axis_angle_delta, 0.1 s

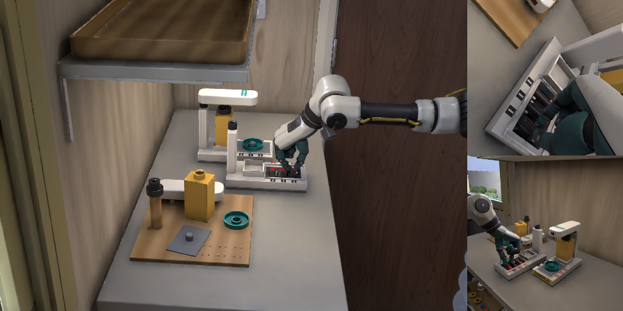R 418 -542 52, -15 -26 -95, 99 0 -15, 0, tips 15 38 124, 16 57 125, 6 43 74, -10 40 66, -21 39 60. Base. Camera 490 676 715, 5 -88 -47, -100 -7 2

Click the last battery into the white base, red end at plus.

position: 0.0 0.0 -0.2; thumb: 0.0 0.2 0.0; index: 0.0 -0.4 0.0; middle: 0.0 0.0 0.0; ring: 0.0 0.0 0.0; little: 0.0 0.0 0.0
